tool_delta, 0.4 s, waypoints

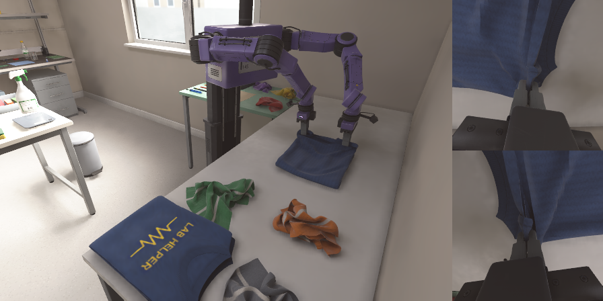R 391 549 1127, 14 99 8, -57 15 -81, 7. L 553 549 1017, 13 99 10, 57 -15 80, 8. Base. Camera 1416, 0 50 86, 100 0 0

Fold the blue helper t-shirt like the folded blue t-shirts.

R497495546502500500501 L502505546498500500499
